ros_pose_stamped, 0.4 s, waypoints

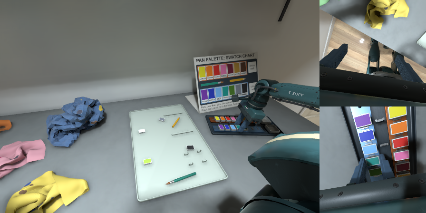R 322 -600 25, 9 15 -98, 85 -52 -1, 30. L 283 210 283, 0 0 -100, 0 -100 0, 110. Base. Head -30 36. Camera 105 -44 480, 70 -40 -59, -50 -87 0
right_pose: {position: {x: 0.3222, y: -0.6004, z: 0.0249}, orientation: {x: -0.870, y: -0.486, z: -0.075, w: 0.045}}
right_gripper: {position: 0.0303}
left_pose: {position: {x: 0.2834, y: 0.2099, z: 0.2833}, orientation: {x: 1.000, y: 0.001, z: 0.001, w: 0.000}}
left_gripper: {position: 0.1100}
base: {forward: 0.0000, left: 0.0000, turn_left: 0.000}
head: {pan: -0.523, tilt: 0.629}

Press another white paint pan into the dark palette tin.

right_pose: {position: {x: 0.3221, y: -0.6004, z: 0.0269}, orientation: {x: -0.869, y: -0.486, z: -0.075, w: 0.045}}
right_gripper: {position: 0.0438}
left_pose: {position: {x: 0.2835, y: 0.2100, z: 0.2832}, orientation: {x: 1.000, y: 0.001, z: 0.000, w: 0.000}}
